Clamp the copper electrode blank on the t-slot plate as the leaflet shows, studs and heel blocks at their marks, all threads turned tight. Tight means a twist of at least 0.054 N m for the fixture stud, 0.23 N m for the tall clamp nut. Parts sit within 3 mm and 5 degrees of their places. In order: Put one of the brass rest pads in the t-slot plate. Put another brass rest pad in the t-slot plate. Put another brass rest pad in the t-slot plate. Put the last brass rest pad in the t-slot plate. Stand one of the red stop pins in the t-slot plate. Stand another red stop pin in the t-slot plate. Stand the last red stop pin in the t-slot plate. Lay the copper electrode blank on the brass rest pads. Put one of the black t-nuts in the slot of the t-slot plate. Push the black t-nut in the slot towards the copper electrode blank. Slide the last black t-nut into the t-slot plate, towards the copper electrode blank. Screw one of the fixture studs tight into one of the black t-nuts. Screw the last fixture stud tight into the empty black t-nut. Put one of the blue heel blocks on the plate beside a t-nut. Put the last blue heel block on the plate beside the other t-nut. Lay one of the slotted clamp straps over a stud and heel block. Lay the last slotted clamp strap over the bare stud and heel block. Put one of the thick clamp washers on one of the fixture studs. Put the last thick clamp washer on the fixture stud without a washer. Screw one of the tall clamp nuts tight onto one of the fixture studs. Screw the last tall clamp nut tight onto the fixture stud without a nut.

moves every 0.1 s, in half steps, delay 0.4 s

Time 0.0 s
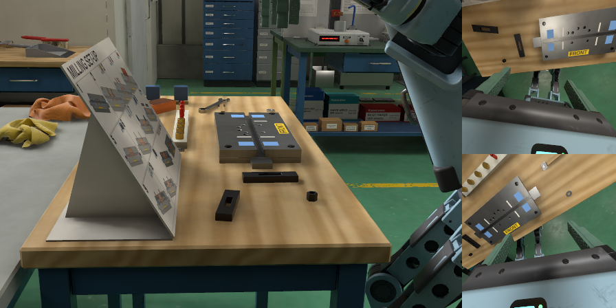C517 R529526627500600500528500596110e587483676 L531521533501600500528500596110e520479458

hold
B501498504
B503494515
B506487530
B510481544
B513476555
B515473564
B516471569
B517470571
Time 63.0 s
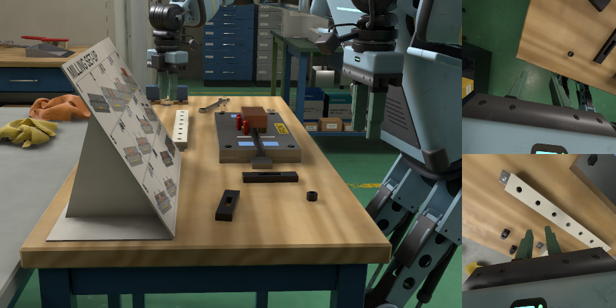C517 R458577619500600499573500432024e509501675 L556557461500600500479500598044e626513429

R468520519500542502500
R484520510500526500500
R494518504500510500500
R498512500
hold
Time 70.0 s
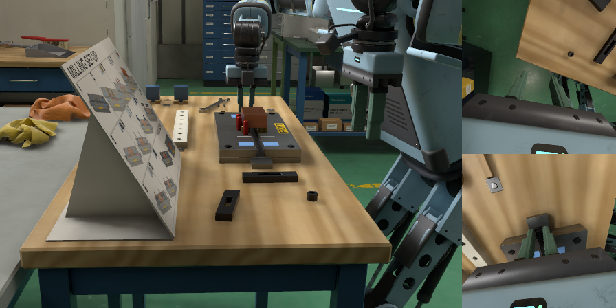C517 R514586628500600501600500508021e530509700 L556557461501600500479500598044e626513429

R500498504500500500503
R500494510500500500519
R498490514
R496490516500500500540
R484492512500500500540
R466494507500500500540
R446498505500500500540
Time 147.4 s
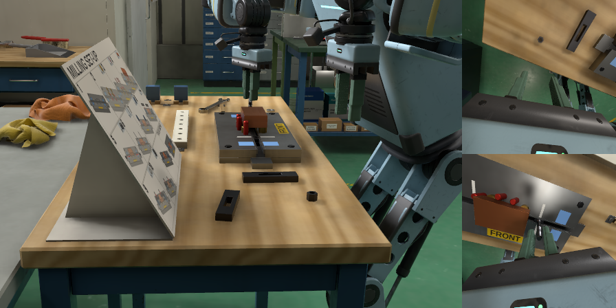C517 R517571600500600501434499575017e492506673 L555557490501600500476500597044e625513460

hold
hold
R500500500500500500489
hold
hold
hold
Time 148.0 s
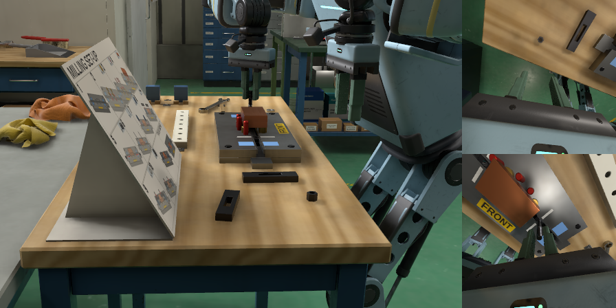C517 R517571600500600501409500540017e492505673 L555557490501600500476500597044e625513460

R500500500500522500500
R500500500500558500497
R500500500500588500500
R500500500500606502500
R500500500500614502500e500496500
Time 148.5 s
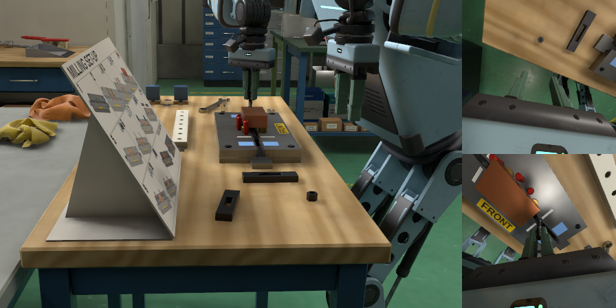C517 R517571600500600501409500540008e492505672 L555557490501600500476500597044e625513460

R500500500500618500500
R500500500500618500500e500496502
R500500500500618502500
R500500500500618502500
R500500500500618502500e500496500
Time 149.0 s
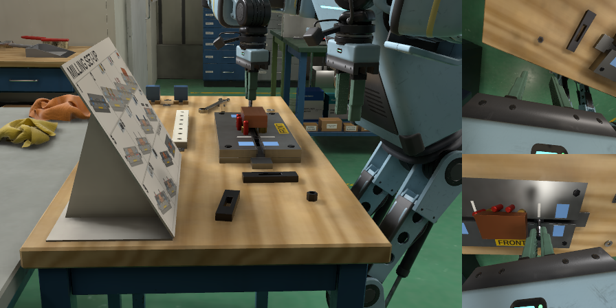C517 R517571600500600501477499597008e492506672 L555557490501600500476500597044e625513460

R500500500500600500500
R500500500500568500500
R500500500500546500500
R500500500500538500500
R500500500500538500500e502494496
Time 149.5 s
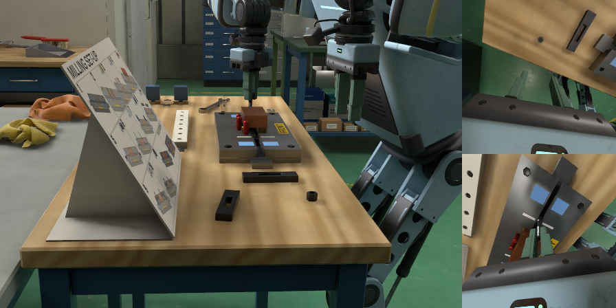C517 R517571600500600501577500564008e492505672 L555557490501600500476500597044e625513460

R500500500500538502500
R502500500500552502500
R500500500500584500500
R500500500500608500500e500496498
R500500500500616500500
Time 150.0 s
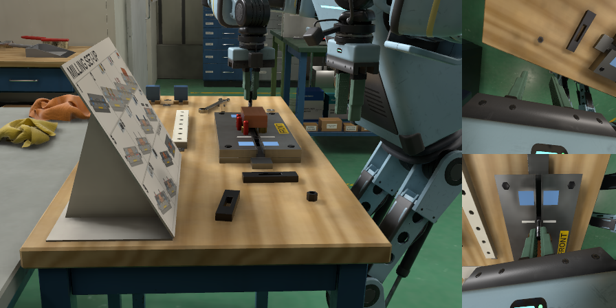C517 R517571600501600501596499529008e492505673 L555557490501600500476500597044e625513460

R502500500500616500500
R502500500500618500500e502496496
R500500500502604500500
R500500500502572500500
R502500500500546500500
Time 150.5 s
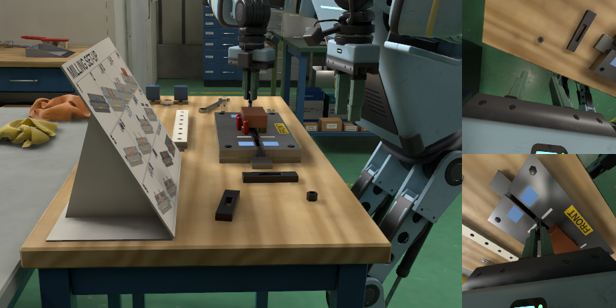C517 R517571600500600500581500441008e492504673 L555557490501600500476500597044e625513460

R502500500500538500500
R502500500500538500500
R500500500500538500500
R500500500500550500500e500494500
R500500500500582500500
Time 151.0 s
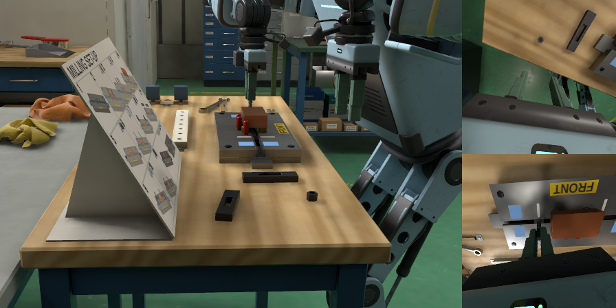C517 R517571600500600501520501402008e492504672 L555557490501600500476500597044e625513460

R500500500500602500500
R500500500500602500500
R500500500500580500500e500496502
R502500500500542500500
hold
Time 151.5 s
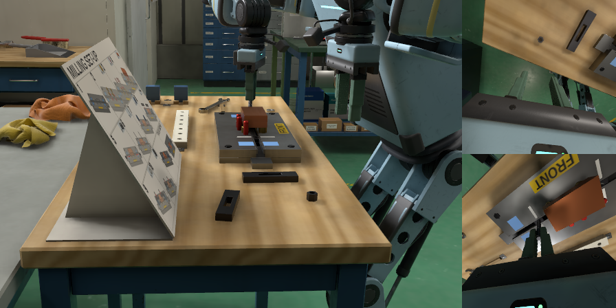C517 R517571600500600501464501407008e492503672 L555557490501600500476500597044e625513460

hold
R500500500500500500509
hold
hold
hold
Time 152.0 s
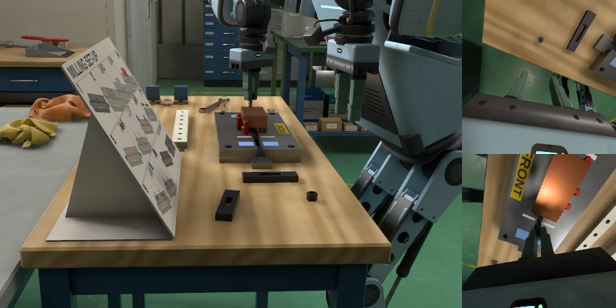C517 R517571600500600501425501434008e492503672 L555557490501600500476500597044e625513460

R500500500500498498500
R500500500500476498500
R500500500500446500500
R500500500500418500500e500498500
R500500500500396500500
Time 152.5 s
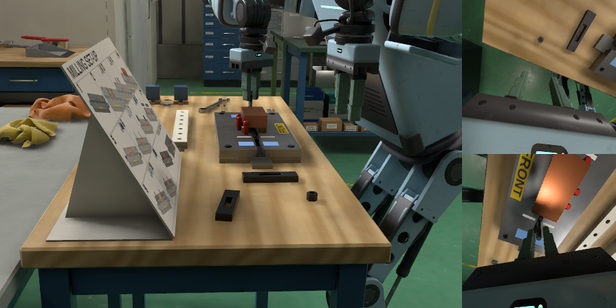C517 R517571600500600501425500434017e492503672 L555557490501600500476500597044e625513460

R500500500500386498500
R500500500500384498500e500502500
R500500500500384498500
R500500500500382500500
R500500500498382500500e500502504
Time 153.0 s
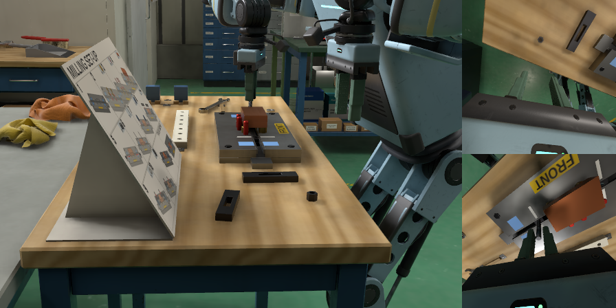C517 R517571600500600501485501401017e492503672 L555557490501600500476500597044e625513460

R500500500500384498500
R500500500500384498500
R500500500500384498500e500500500
R500500500500384498500
R500500500500382500500
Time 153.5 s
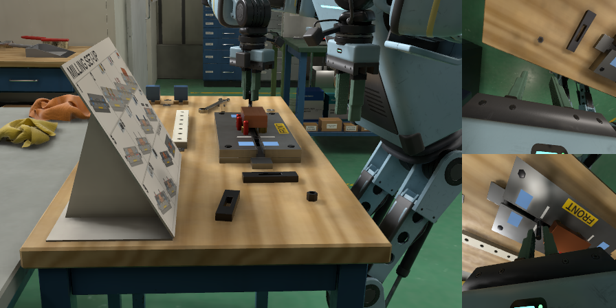C517 R517571600500600501581500442017e492504672 L555557490501600500476500597044e625513460

R500500500500382500500e500500500
R500500500500384498500
R500500500500384498500
R500502500500384498500e500500502
R500500500500384498500
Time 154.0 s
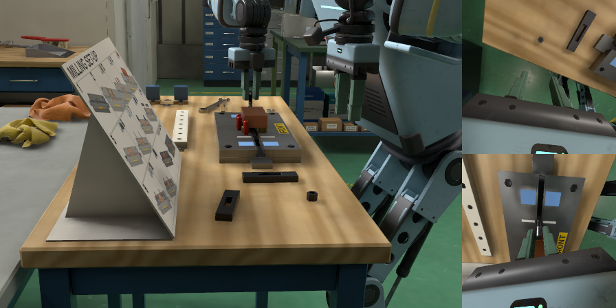C517 R517571600500600501589500546017e492505672 L555557490501600500476500597044e625513460

R500500500500384500500
R500500500500382500500
R500500500500384498500e500498500
R500500500500400498500
R500500500500420500500
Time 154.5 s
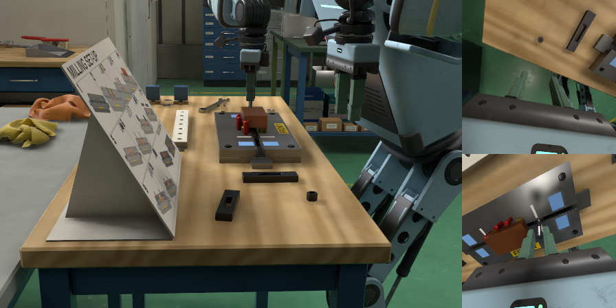C517 R517571600500600501511499599017e492505672 L555557490501600500476500597044e625513460

R500500500500450500500
hold
hold
R500500500500500500489
hold
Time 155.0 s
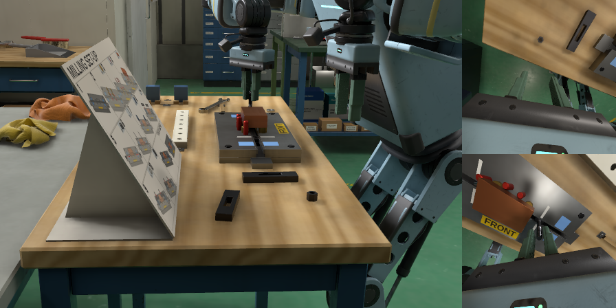C517 R517571600500600501421500561017e492506673 L555557490501600500476500597044e625513460

hold
hold
R500500500500502500497
R500500500500524500500
R500500500500554500500
R500500500500582500500e500494500
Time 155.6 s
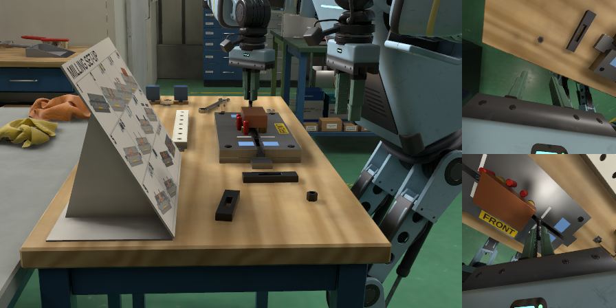C517 R517571600500600501418500558008e492506673 L555557490501600500476500597044e625513460

R500500500500604502500
R500500500502614502500
R500500500500616500500
R500500500500616500500e500496502
R500500500500616502500
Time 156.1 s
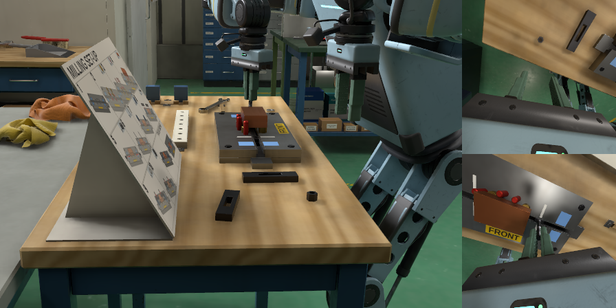C517 R517571600500600501437500578008e492506673 L555557490501600500476500597044e625513460

R500500500500616502500
R500500500500616502500e500496500
R500500500500616500500
R500500500500616500500
R500500500500616502500e500496500
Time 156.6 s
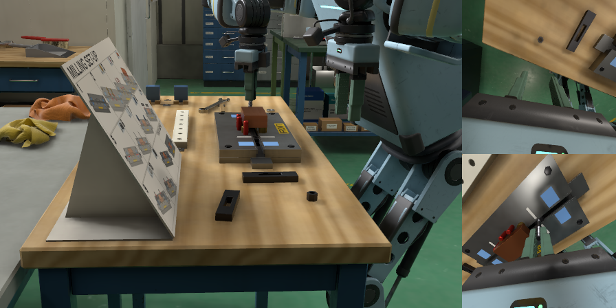C517 R517571600500600501548499588008e492505672 L555557490501600500476500597044e625513460

R502500500500616502500
R502500500500616502500
R500500500500616500500e500496502
R500500500500616500500
R500500500500616500500
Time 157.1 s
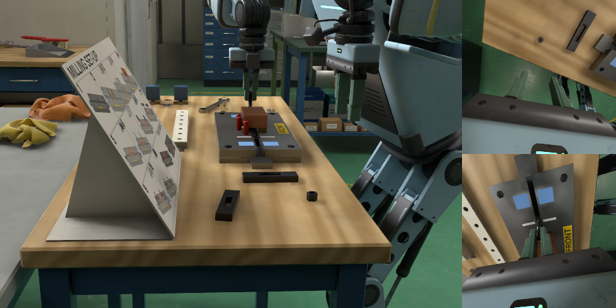C517 R517571600500600501600500497008e492505672 L555557490501600500476500597044e625513460

R502500500500600500500e500498500
R502500500500582500500
R502500500500572500500
R502500500500566500500
R500500500500562500500e500496500
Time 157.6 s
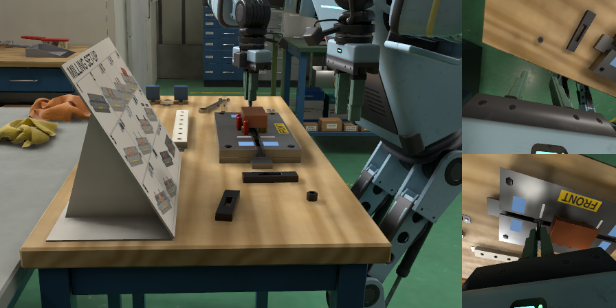C517 R517571600500600501543501410008e492505672 L555557490501600500476500597044e625513460

R500500500500556500500
R500500500500548500500
R500500500500542500500
R500500500500536500500
R500500500500530500500
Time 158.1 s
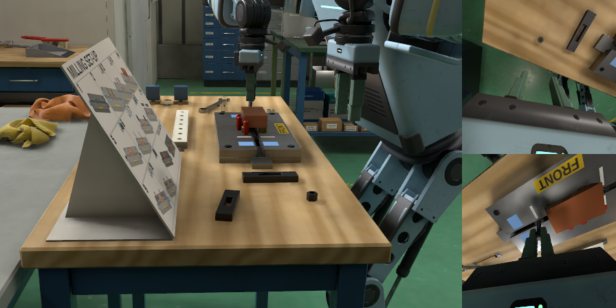C517 R517572600500600501477501403008e492504672 L555557490501600500476500597044e625513460

R498500500500518500500
hold
R500500500502502500500
hold
hold
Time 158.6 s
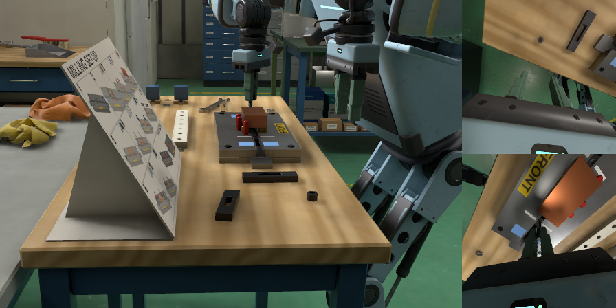C517 R517572600500600500443500418008e492504672 L555557490501600500476500597044e625513460

R500500502
hold
hold
R500500500500506500500
R500500500500514500500
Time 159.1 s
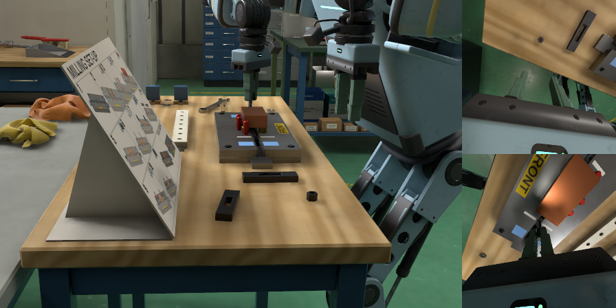C517 R517572600500600501440501420008e492504672 L555557490501600500476500597044e625513460

R500500500500512500500
hold
hold
R500500500500508500500
R500500500500514500500e502490496
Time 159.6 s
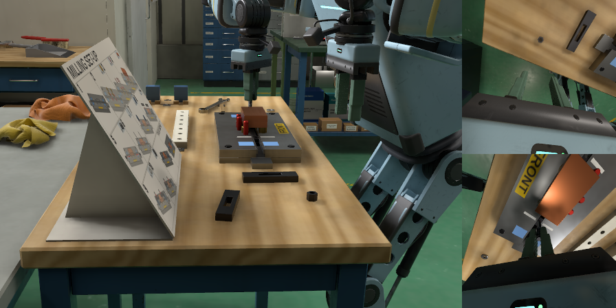C517 R517572600500600501436501423008e492504672 L555557490501600500476500597044e625513460

R500500500500510500500
R500500500500504500500
hold
hold
R500500500500500500510
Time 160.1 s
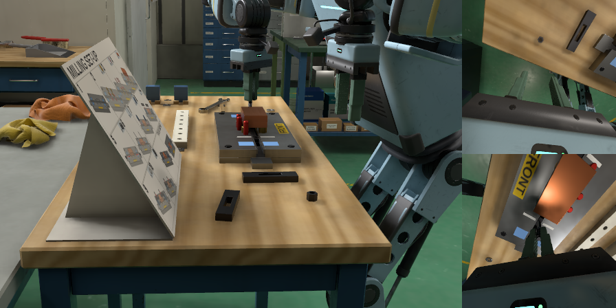C517 R517572600500600501432501427008e492503672 L555557490501600500476500597044e625513460

hold
hold
hold
R500494500
R500482500
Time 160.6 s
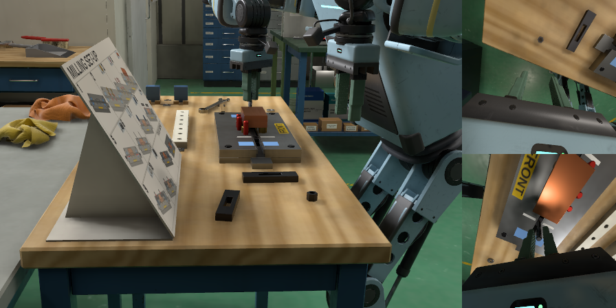C517 R517572600500600501430501429018e492503672 L555557490501600500476500597044e625513460

R500470500
R498460500500498500500
R490464498500486500504
R478476494500468500500
R462486490500452500500
R446488484500442500500
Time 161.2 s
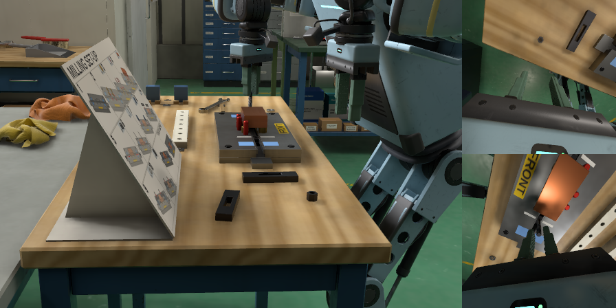C517 R517568600500600501430501429018e492501673 L555557490501600500476500597044e625513460

R430490480500432498500
R418494478500422500500
R414496478500418500500
R416498478500418500500
R416500478498416500500e498504478
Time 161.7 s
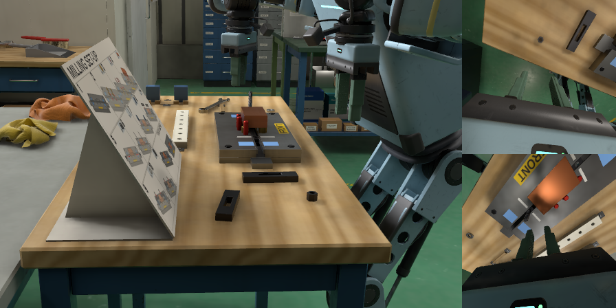C517 R507561597500600501463501407022e493499673 L555557490501600500476500597044e625513460

R416500478498414502500e498504472
R416500478500414502500
R418504478500416500500
R416506478498416500500
R416508478498418502500
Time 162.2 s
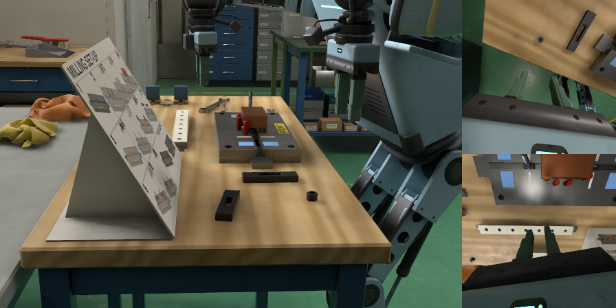C517 R484560591501600501539500408022e492503668 L555557490501600500476500597044e625513460

R416508478500422502500
R422510480500426502500
R430512482498430502500
R446514484498440502500
R460514488500450502500
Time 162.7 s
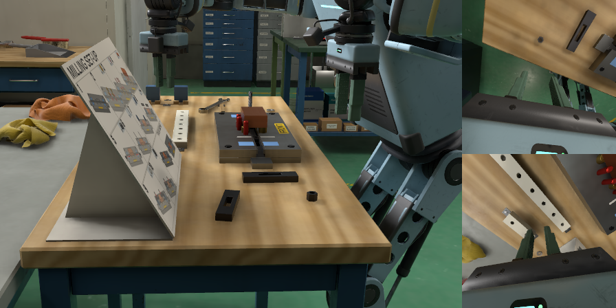C517 R461562584501600500592499462022e492506657 L555557490501600500476500597044e625513460

R476516494500468502500
R490520498500484502500
R498514500
hold
hold
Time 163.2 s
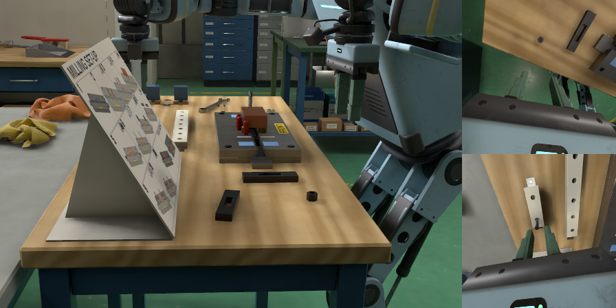C517 R447565580501600500599499514022e494510641 L555557490501600500476500597044e625513460

R500508498
R498516496
R498530498
R500536498
R502534500
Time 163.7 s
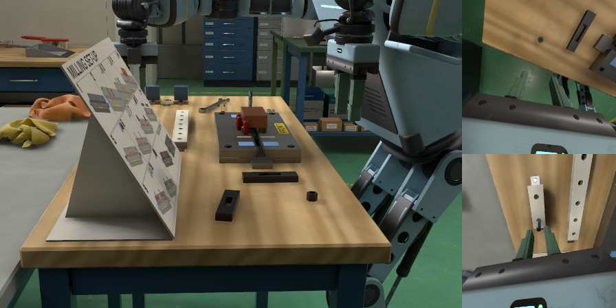C517 R446568580501600500598499521022e495511639 L555557490501600500476500597044e625513460

R500522500
hold
R500502500500500500478
hold
hold
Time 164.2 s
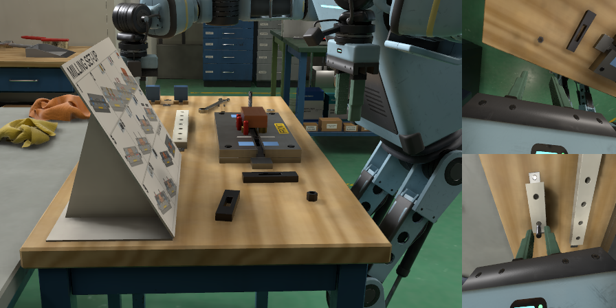C517 R445576579500600500598500520022e495515638 L555557490501600500476500597044e625513460

hold
hold
R500490500
R500478500
R500468500
R500464500
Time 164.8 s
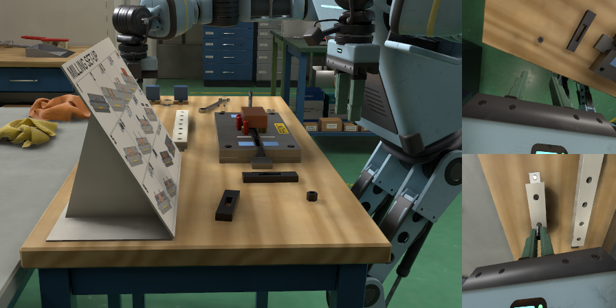C517 R445576579500600500598500520008e495516638 L555557490501600500476500597044e625513460

R502460498500498500500
R506460498500492500500
R520468494500476500500
R538478490500460500500
R560484484500446500500
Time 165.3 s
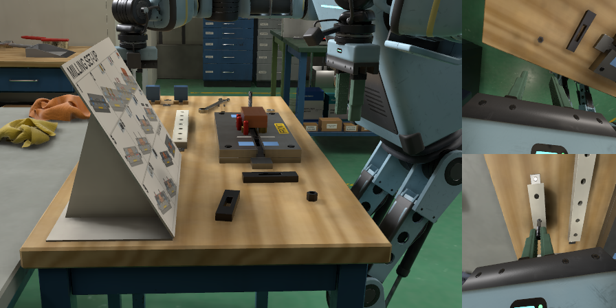C517 R445569580500600500598500520008e495512639 L555557490501600500476500597044e625513460

R580484478500434498500
R596486474500426498500
R604484472500420498500
R608484471500414498500
R608482469500408498500
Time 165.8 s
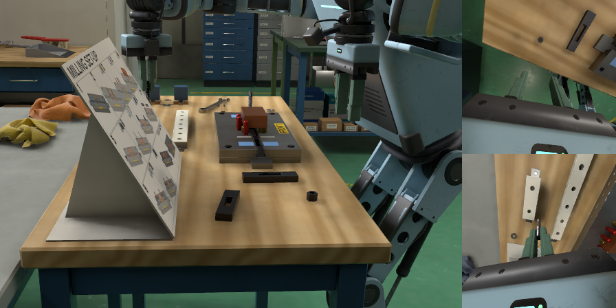C517 R456562577500600500585500553008e494508644 L555557490501600500476500597044e625513460

R608484471502406498500e504486484
R608484471502404498500e506484478
R600486472500406498500
R588486476500408498500
R574496480500412500500
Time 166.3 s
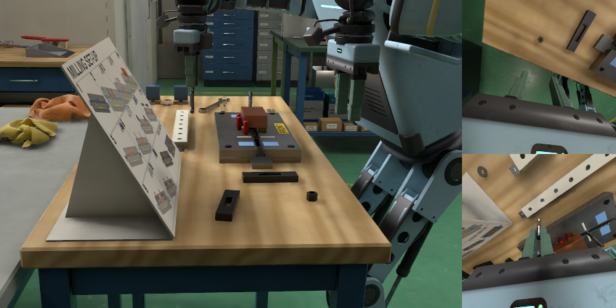C517 R484557570500600500521500598008e493506647 L555557490501600500476500597044e625513460

R560506484500418500500
R552520486500424498500
R544532488500430498500
R538540490500440500500
R530542492500452500500
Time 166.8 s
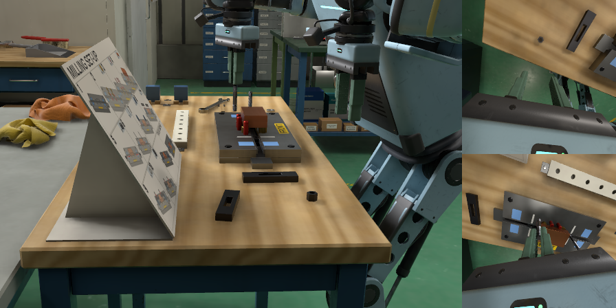C517 R507555564500600500445500584008e495504641 L555557490501600500476500597044e625513460

R520536494500472500500
R508526498500488500500
R502512500
hold
R498500500
